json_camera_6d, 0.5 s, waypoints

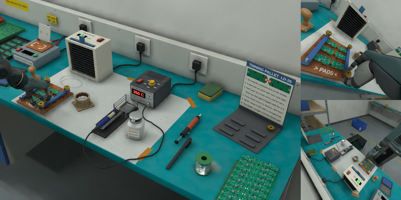R -423 12 1440, 0 80 60, 82 -34 46, 15, tips 15 26 124, 15 69 125, 7 44 74. Base. Camera 917, 0 -80 -60
{"arm": {"position": [-0.423, 0.012, 1.440], "rotation": [-0.577, -0.486, 0.656, 0.816, -0.344, 0.464], "gripper": 0.015, "thumb": [0.015, 0.026, 0.124], "index": [0.015, 0.069, 0.125], "middle": [0.007, 0.044, 0.074]}, "base": [0.000, 0.000, 0.000]}

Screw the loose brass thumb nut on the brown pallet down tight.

{"arm": {"position": [-0.423, 0.012, 1.440], "rotation": [-0.577, -0.485, 0.657, 0.817, -0.344, 0.463], "gripper": 0.011, "thumb": [0.015, 0.029, 0.124], "index": [0.015, 0.064, 0.125], "middle": [0.007, 0.044, 0.074]}, "base": [0.000, 0.000, 0.000]}
